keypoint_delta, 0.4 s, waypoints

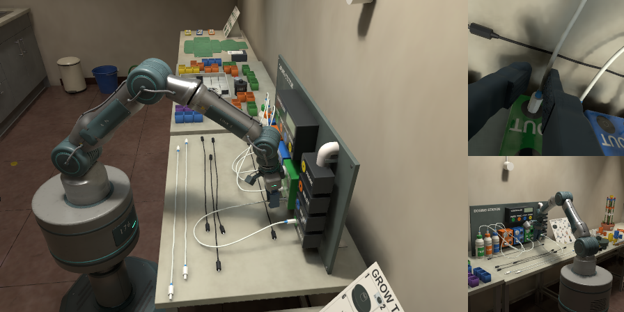R 135 771 879, 14 98 11, -16 -8 98, 19. Base. Camera 849, 0 56 83, 100 -1 0

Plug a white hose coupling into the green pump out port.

R465476479498502487508497518 B500500500
